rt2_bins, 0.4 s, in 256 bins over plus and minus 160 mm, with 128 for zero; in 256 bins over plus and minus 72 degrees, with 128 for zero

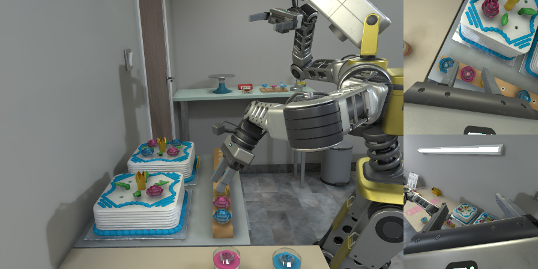R 353 -71 1360, 57 82 -9, 80 -53 27, 110. L 388 320 957, 45 28 -85, 52 -85 0, 52. Base. Camera 114 1044 1344, 38 -87 -31, -92 -38 -5

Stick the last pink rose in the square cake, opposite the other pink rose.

0 128 128 128 128 128 128 0 125 127 112 128 128 127 135 128 128 128
